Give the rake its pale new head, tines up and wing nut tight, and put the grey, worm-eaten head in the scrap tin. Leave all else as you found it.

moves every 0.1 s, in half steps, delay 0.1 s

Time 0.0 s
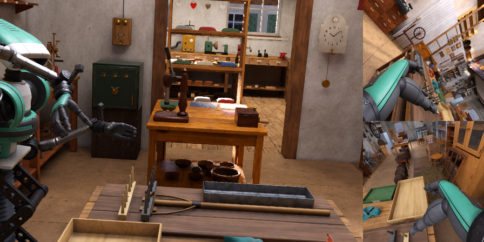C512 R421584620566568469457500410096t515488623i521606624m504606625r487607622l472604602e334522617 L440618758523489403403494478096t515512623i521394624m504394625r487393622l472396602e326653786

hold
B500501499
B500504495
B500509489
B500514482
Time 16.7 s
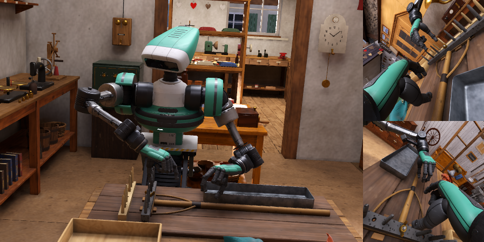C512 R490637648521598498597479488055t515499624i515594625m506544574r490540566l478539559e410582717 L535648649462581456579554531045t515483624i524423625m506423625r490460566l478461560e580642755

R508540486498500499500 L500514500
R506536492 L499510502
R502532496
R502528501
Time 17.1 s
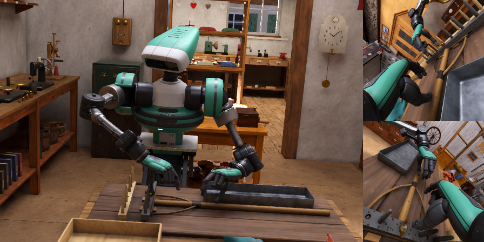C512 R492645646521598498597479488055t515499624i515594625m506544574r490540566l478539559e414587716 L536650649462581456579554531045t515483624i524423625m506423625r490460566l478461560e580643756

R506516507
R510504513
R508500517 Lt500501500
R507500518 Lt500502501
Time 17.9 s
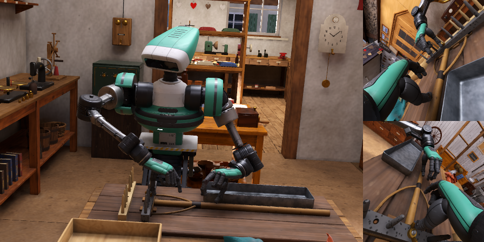C512 R493647651521598497597479489054t511500624i515594625m506544574r490540566l478539559e411588717 L536650649462581456579553531045t515483625i524423625m506423625r490460566l478461560e580643756

R495500513t507499500
Lt500503500
Rt508496500
hold
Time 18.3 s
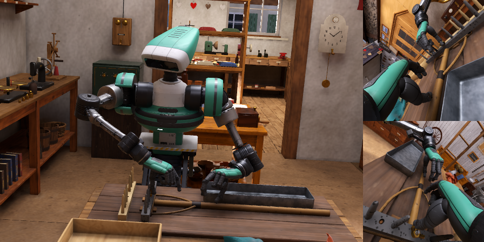C512 R493647653521598497597479489053t513501624i515594625m506544574r490540566l478539559e408587718 L536650649462581456579553531045t515483625i524423625m506423625r490460566l478461560e580643756

hold
Rt506496500
Lt500504500
hold
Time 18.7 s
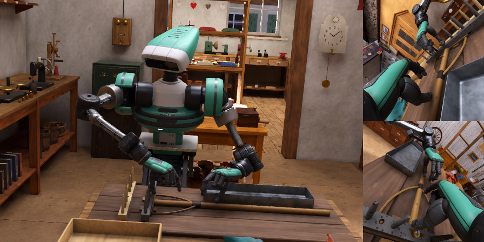C512 R493647653521598497597479489054t517500624i515594625m506544574r490540566l478539559e408587718 L536650649462581456579553531045t515483624i524423625m506423625r490460566l478461560e580643756

Rt503497500
R494500504
R485500511t500497500 Lt500504500
R477500512
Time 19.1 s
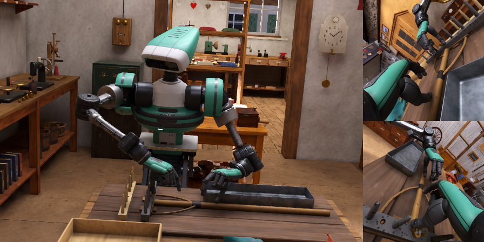C512 R492647654521598497597479489054t519500625i515594625m506544574r490540566l478539559e408587718 L536650649462581456579554531045t515483624i524423625m506423625r490460566l478461560e580643756

R473498508t498496499
R471498501
R471498492t497496499
R474498478t496497499
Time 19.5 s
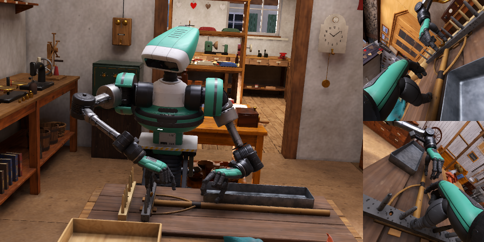C512 R487647655521598497597479488056t519498625i515594625m506544574r490540566l478539559e403587720 L535650649462581456579554531046t515484624i524423625m506423625r490460566l478461560e580643756

R484498465t496499500
R502500460t498502500
R518500462t500503500
R533498473t500503500e546500483
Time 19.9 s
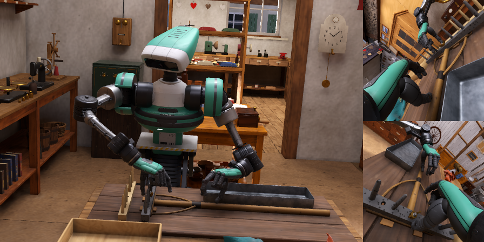C512 R485647648521598498597479488057t515497624i515594625m506544574r490540566l478539559e406589719 L535650649462581456579553531047t515484624i524423625m506423625r490460566l478461560e580643756

R540498487e539496486
R540498504e520494493 Lt501503501
R531500524
R518500538 Lt501503501
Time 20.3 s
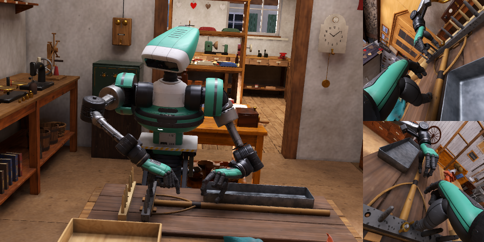C512 R493647647521598498597479488057t513497624i515594625m506544574r490540566l478539559e414589716 L536650649462581456579553531046t515484624i524423625m506423625r490460566l478461560e580643756

R501500544t503503501
R483500540
R467500532t506502501
R457500514t507499500 L498502499
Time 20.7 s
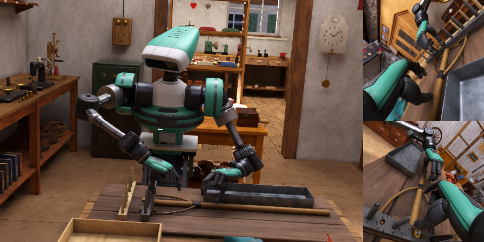C512 R492647654521598497597479489052t511503625i515594625m506544574r490540566l478539559e407587718 L536650649462581456579553531046t515483625i524423625m506423625r490460566l478461560e580643756

R456500492t506496500e481498509
R465500474
R482500462t499494499 Lt501503499
R501502457t497495499
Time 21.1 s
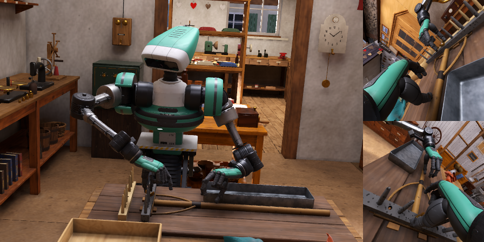C512 R484647653521598497597479488053t521501625i515594625m506544574r490540566l478539559e403587720 L535650649462581456579553531046t515484625i524423625m506423625r490460566l478461560e579642756

R520500458t495496499
R532500470t494498499
R540498487t493501500
R541498506t493503500
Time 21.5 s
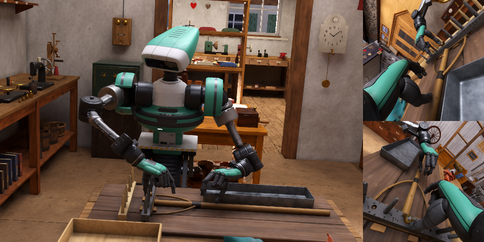C512 R490647646521598498597479488060t517495623i515594625m506544574r490540566l478539559e413590716 L535650649462581456579553531047t515485624i524423625m506423625r490460566l478461560e579642756

R535498526t495504501e496488500 Lt501501501
R518500538t498505501e475484507
R498500545t502506501e460486513
R480500542t505506501e454490517
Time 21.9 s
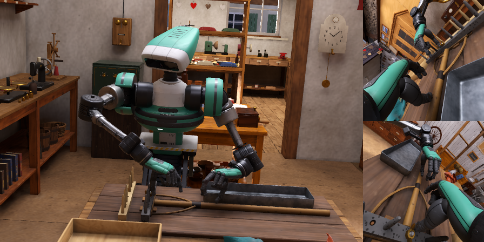C512 R494647651521598497597479489057t508497624i515594625m506544574r490540566l478539559e412588716 L536650649462581456579553531046t515484624i524423625m506423625r490460566l478461560e580642756

R465500531t508503501e455494518
R458502512t509499501e465498516
R456502492t509495500
R465502474t505493500
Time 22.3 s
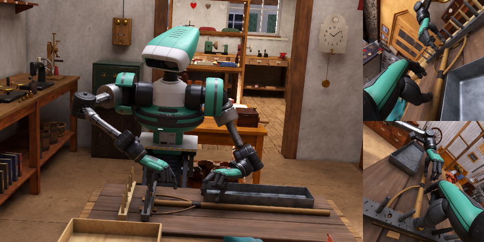C512 R488646656521598497597479489049t516505625i515594625m506544574r490540566l478539559e404586720 L536650649462581456579553531046t515483624i524423625m506423625r490460566l478461560e580642756

R480500459t501493499
R502500455t498493499
R522500459t496495499
R533500473t494497499
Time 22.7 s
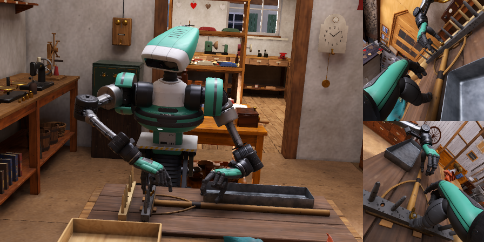C512 R485646648521598498597479488056t522498624i515594625m506544574r490540566l478539559e407588718 L535650649462581456579553531046t515484625i524423625m506423625r490460566l478461560e579642756

R541498489t493501500
R540498508t493504500
R532498527t495505501e493488501
R516500539t498506501e473484508
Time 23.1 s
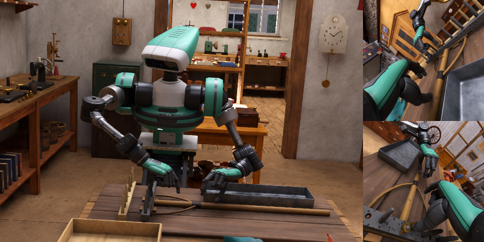C512 R493646648521598497597479488059t511495623i515594625m506544574r490540566l478539559e413588716 L535650649462581456579553531046t515484625i524423625m506423625r490460566l478461560e580642756

R497500547t501506501e458486512
R478500541t505505501e454490517 Lt500502500
R464500528t507503501
R457500510t509499501
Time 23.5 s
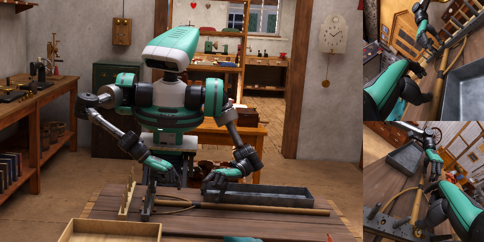C512 R491646655521598497597479489048t510506625i515594625m506544574r490540566l478539559e405586719 L536650649462581456579553531046t516483624i524423625m506423625r490460566l478461560e580642756

R456504490t508494500
R466502472t506492500
R483502458t501492499 Lt500503500
R504500456t498493499
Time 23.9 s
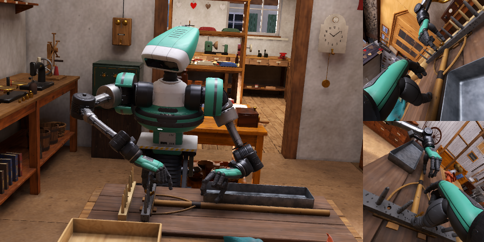C512 R484646652521598497597479488052t520502625i515594625m506544574r490540566l478539559e403587720 L535650649462581456579553531046t515484624i524423625m506423625r490460566l478461560e579642756

R523500462t495495499
R537500474t494498499
R543498492t493501500e534494486
R538498512t493505500
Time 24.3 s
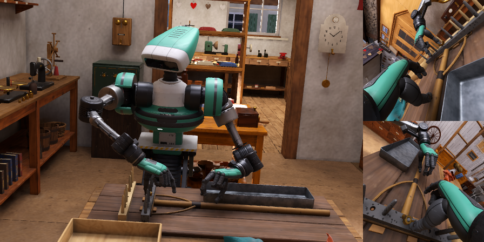C512 R490646646521598498597479488061t517494623i515594625m506544574r490540566l478539559e414589716 L535650649462581456579553531047t514484624i524423625m506423625r490460566l478461560e579643756

R531498530t496506501
R513500540t499506501
R495500543t502506501
R477500538t505505501
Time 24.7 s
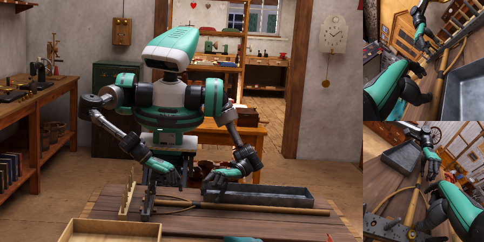C512 R494646651521598497597479489056t508498624i515594625m506544574r490540566l478539559e411587716 L535650649462581456579553531046t515484624i524423625m506423625r490460566l478461560e580643756

R463500526t507502501
R457502508t508499501
R461504490t508494500 Lt500502501
R471504477t506492499e503502499
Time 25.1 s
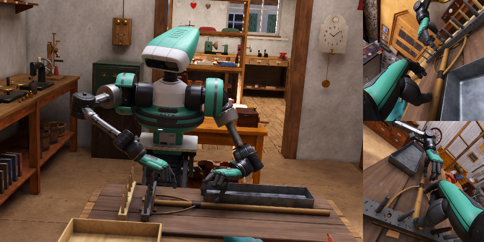C512 R488646655521598497597479489048t515506625i515594625m506544574r490540566l478539559e403587720 L536650649462581456579553531046t515483624i524423625m506423625r490460566l478461560e580643756

R484502471t501492499e513500495
R497500472t498493499
R503502477t496495499
R509500480t496498500
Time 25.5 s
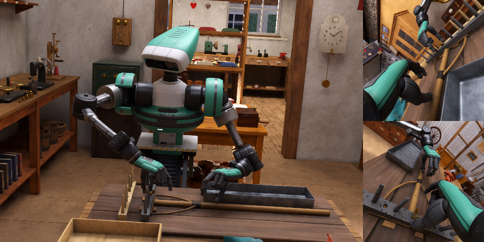C512 R485646650521598497597479488056t519498624i515594625m506544574r490540566l478539559e405587719 L535650649462581456579553531046t515483625i524423625m506423625r490460566l478461560e580643756

R512500483t497501500
R510500487t498502500
R497500488t499502500
R484502496497500503500 Lt501503499
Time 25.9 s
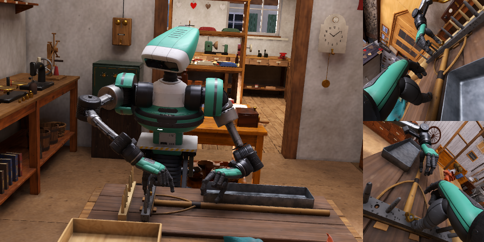C512 R487646647521598498597479488056t516498624i515594625m506544574r490540566l478539559e409588717 L535650649462581456579553531046t515483625i524423625m506423625r490460566l478461560e580643756

R476508509489502506500
R474510521481502509500
R472510529478502510500
R475510528479502508500e453474523
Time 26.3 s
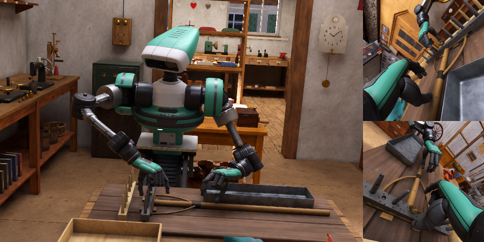C512 R481648649516598488598483489055t515499624i515594625m506544574r490540566l478539559e404587719 L535650649462581456579553531046t515484624i524423625m506423625r490460566l478461560e580643756

R482508521484502506500
R488504512491502505500 Lt500502501
R495502507497500503500
hold
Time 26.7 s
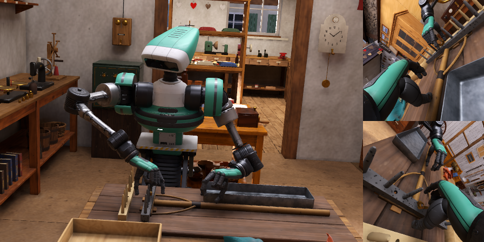C512 R478649652511597478598486489055t515499624i515594625m506544574r490540566l478539559e396583723 L535650649462581456579554531046t515484624i524423625m506423625r490460566l478461560e579643756

hold
Rt500504500i500497500
R501500498500502500500t500510500i500491500
R501500498500504500500t500514500i500487500
R500500500500504500500t500513500i500488500
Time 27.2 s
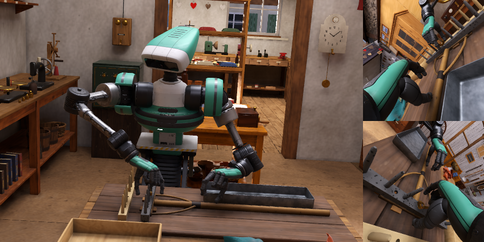C512 R478649652511597478598486489046t516505624i515588625m506544574r490540566l478539559e396582723 L535650649462581456579553531046t515484624i524423625m506423625r490460566l478461560e580643756

R500500500500504500500t500512500i500488500
R501498498501504498500t500510500i500488500
R501498498t500509500i500495500
R498500499500502500500t500502500i500495500 Lt501502500
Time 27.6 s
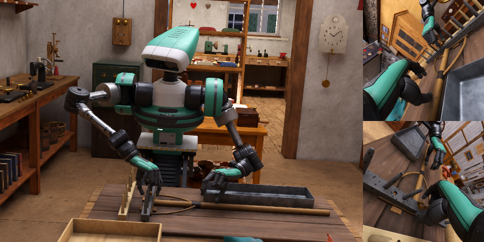C512 R478649652511597478598485486024t515520624i515573625m506544574r490540566l478539559e396582724 L535650649462581456579553531046t515484624i524423625m506423625r490460566l478461560e580643756

Rt500502500
R500500500
Rt501514497i502486497m500500498r500500498l501500499
Rt499500500i500499500m500499500r500499500l501500500
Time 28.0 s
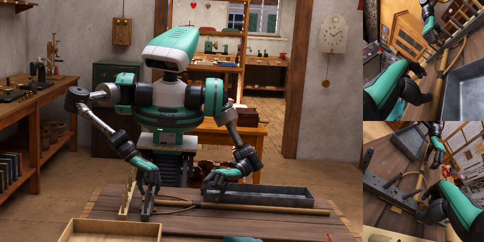C512 R478649652511597477598486485015t516525624i516567625m506544574r490540566l479539559e396582724 L535650649462581456579553531046t515484624i524423625m506423625r490460566l478461560e580643756

Rt500506499i500494499m500500498r500500498l500500498
Rt499499501i499501501m500500501r500500501l500500501
Rt500507501i500493501
Rt500504501i500497501
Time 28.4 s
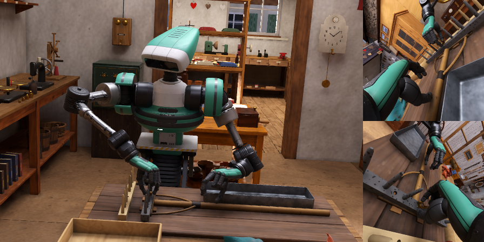C512 R478649652511597477598486485010t515529624i516563625m506543573r490540565l479539559e396582724 L535650649462581456579553531046t515484624i524423625m506423625r490460566l478461560e580643756

Rt500504499i500496499r500500499l500500499
Rt500508498i501492497m500500497r500500497l500500497
Rt501511497i502489496l501500497
R500496500i501491497m500500497r500500497l501501497
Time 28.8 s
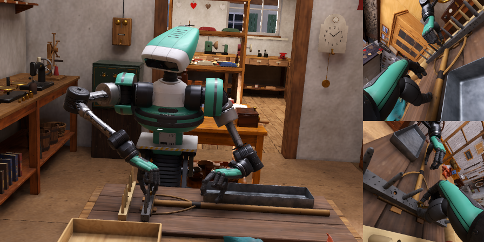C512 R478649652511597478598486485006t515531624i516560625m506544572r490540564l479539558e396582724 L535650649462581456579553531046t515484624i524423625m506423625r490460566l478461560e580643756

R500494500t501511497i501490497m500500497r500500497
R500490500m500500497r500500497l500500498
R500490500t502511497m500500497r500500497l500500498
Rm500500497r500500497l500500498
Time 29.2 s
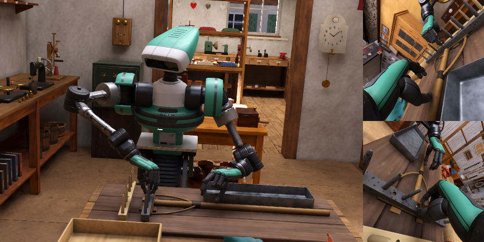C512 R478648652511597477598486485005t514532624i516559625m507544569r490540561l479540555e396581724 L535650649462581456579553531046t515484624i524423625m506423625r490460566l478461560e580643756

hold
Rm500500497r500501498l500501498
hold
R500498500m500500497r500501498 Lt500502501
R500492500
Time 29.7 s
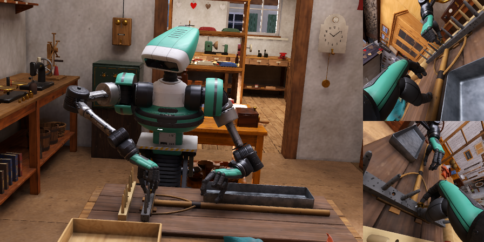C512 R478647652511597477598486485005t515532624i516559625m507544565r490541558l478541552e396581724 L535650649462581456579553531046t515484624i524423625m506423625r490460566l478461560e580643756

R500482500m500501498r499501499l500501499
R494464499
R486448498
R463440495498502499500r500502499e474474521 L500500500
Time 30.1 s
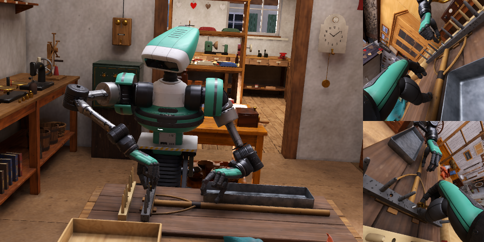C512 R477642652511597477598485485005t515532624i516559625m507545563r490542556l478542551e395579724 L535650649462581456579553531046t515483625i524423625m506423625r490460566l478461560e580643756

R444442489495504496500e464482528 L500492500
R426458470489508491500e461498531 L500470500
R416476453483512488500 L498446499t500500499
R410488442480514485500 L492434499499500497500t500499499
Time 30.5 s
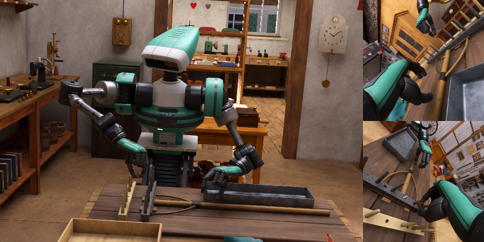C512 R464632647514595471596480482005t515532624i516559625m507545563r490543556l478542551e388576730 L535646649462581456579554531048t515485625i524423625m506423625r490460566l478461560e580642755

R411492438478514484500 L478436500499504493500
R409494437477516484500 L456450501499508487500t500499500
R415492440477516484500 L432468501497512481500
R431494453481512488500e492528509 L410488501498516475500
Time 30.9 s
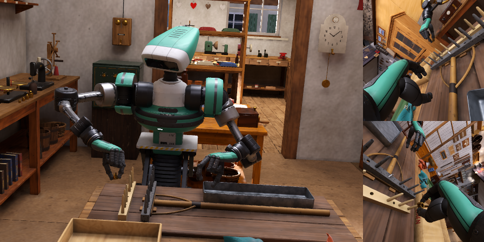C512 R443629632521586453590465475005t515532624i516559625m507545563r490543556l478542551e381587736 L527634649467584457585546526046t515484624i524423625m506423625r490460566l478461560e581637748

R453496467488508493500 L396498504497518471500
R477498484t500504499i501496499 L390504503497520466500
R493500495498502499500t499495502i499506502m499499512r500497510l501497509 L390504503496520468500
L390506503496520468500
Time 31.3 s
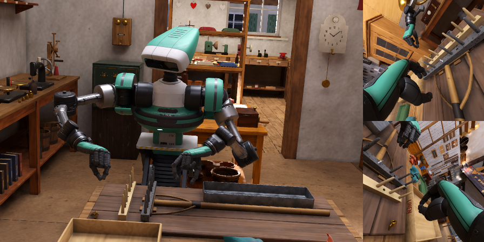C512 R437629628522582448588460474000t516540622i517552623m507545563r490543556l478542551e381589736 L508634649480589459595528515046t515484624i524423625m506423625r490460566l478461560e576634738

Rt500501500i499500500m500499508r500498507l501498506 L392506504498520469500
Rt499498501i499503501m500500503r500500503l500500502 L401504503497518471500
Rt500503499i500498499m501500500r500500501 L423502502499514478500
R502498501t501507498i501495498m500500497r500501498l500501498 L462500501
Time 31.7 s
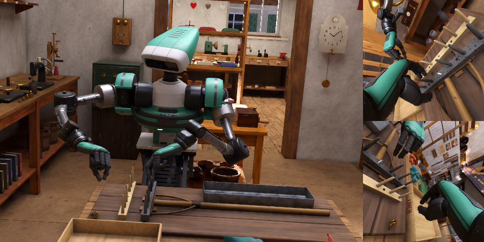C512 R437629628522582447588460474000t515537624i516557625m506543574r490540566l479539559e381589736 L485636649496591460600504500046t515484624i524423625m506423625r490460566l478461560e561627723

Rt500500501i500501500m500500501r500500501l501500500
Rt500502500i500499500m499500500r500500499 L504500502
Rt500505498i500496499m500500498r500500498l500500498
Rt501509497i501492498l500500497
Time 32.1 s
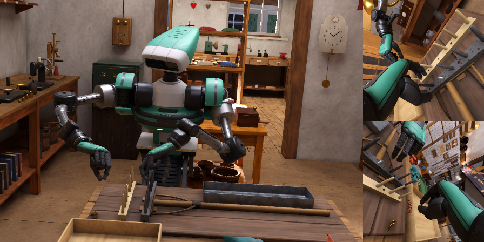C512 R437629628521582447588460474000t515540624i516555624m506543573r490540565l479539559e381589736 L484636650496591460600504500046t515484624i524423625m506423625r490460566l478461560e560626723

Rt499497501i499505502m500500502r500500502l500500501
Rt500494502i499509502m500500502r500500502l500500502
Rt499483504i498519504m500500502r500500502l500500502
Rt500471503i498534502m500500501r500500501l500500501
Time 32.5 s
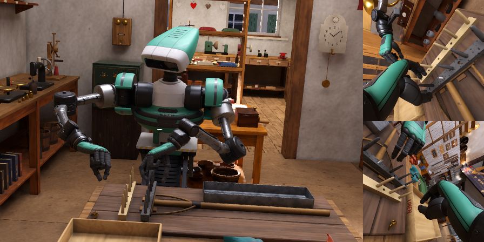C512 R437629628522582447588460474000t515538624i516560626m506543573r490540565l479539559e381589736 L484636650496591460600504500046t515484624i524423625m506423625r490460566l478461560e560626723

Rt500460500i498537499
Rt500466497i500527497
Rt500478497i501517496
Rt500488497
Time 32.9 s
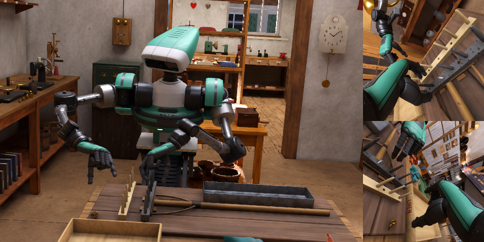C512 R437629628522582447588460474064t515494625i514601625m506543574r490540566l478539560e381589736 L484636650496591460600504500046t515484624i524423625m506423625r490460566l478461560e560626723

hold
hold
R502504496503504497500
R503508488507508494500
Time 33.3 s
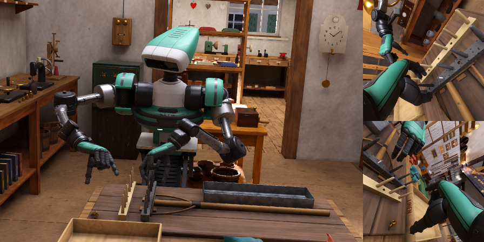C512 R437629628522582447588460474071t515488623i515605624m506543574r490540566l478539560e381589736 L484636650496591460600504500046t515484624i524423625m506423625r490460566l478461560e560626723

R505516478510514491500
R506522470514518487500e521518481
R508526466517522486500e527520477
R506526466518524484500
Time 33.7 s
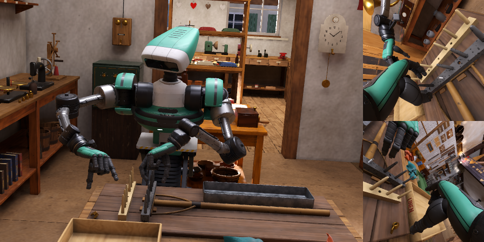C512 R438634622523586454580456458072t515488623i515605624m506543574r490540566l478539560e386592732 L484636650496591460600504500046t515484624i524423625m506423625r490460566l478461560e560627723

R507522464518524484500
R508526466518522484500
R506524466517522486500
R505524467517522486500
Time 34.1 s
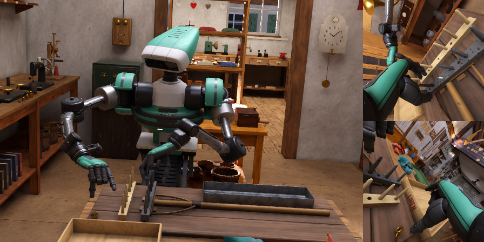C512 R440639616526588461568454442072t515488623i515605624m506543574r490540566l478539560e391593728 L484636650496591460600504500046t515484624i524423625m506423625r490460566l478461560e560626723

R505518474514518488500
R504512484508510492500
R501506494
R501502498500502500500
